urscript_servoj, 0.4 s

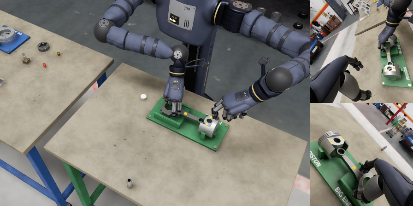R joints 85 -2 -95 103 -131 82 -92, 418 170 65, -4 2 -100, 93 37 -3, 56, tips 16 14 125, 24 85 125, 6 85 125, -10 43 56, -22 42 51. L joints 100 79 -81 94 118 -81 -41, 479 391 234, -1 0 -100, -53 85 0, 67, tips 15 -6 124, 23 -88 125, 6 -87 126, -10 -40 66, -21 -39 59. Torso joints 663. Camera 1150 518 1089, -53 -33 -78, -54 84 0
servoj([1.4802, -0.0408, -1.6529, 1.7952, -2.2940, 1.4331, -1.6045]) # right
rq_move(107) # right
set_thumb([0.016, 0.014, 0.125]) # right
set_index([0.024, 0.085, 0.125]) # right
set_middle([0.006, 0.085, 0.125]) # right
set_ring([-0.010, 0.043, 0.056]) # right
set_little([-0.022, 0.042, 0.051]) # right
servoj([1.7452, 1.3849, -1.4154, 1.6386, 2.0588, -1.4104, -0.7103]) # left
rq_move(78) # left
set_thumb([0.015, -0.006, 0.124]) # left
set_index([0.023, -0.088, 0.125]) # left
set_middle([0.006, -0.087, 0.126]) # left
set_ring([-0.010, -0.040, 0.066]) # left
set_little([-0.021, -0.039, 0.059]) # left
set_torso([0.663])

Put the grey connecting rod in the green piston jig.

servoj([1.4725, -0.0620, -1.6409, 1.7761, -2.2984, 1.4500, -1.6149]) # right
rq_move(147) # right
set_thumb([0.020, 0.053, 0.114]) # right
set_index([0.024, 0.063, 0.123]) # right
set_middle([0.005, 0.068, 0.121]) # right
set_ring([-0.011, 0.042, 0.056]) # right
set_little([-0.021, 0.041, 0.051]) # right
servoj([1.7462, 1.3859, -1.4146, 1.6396, 2.0592, -1.4113, -0.7099]) # left
rq_move(79) # left
set_thumb([0.015, -0.005, 0.125]) # left
set_index([0.023, -0.087, 0.125]) # left
set_middle([0.006, -0.088, 0.126]) # left
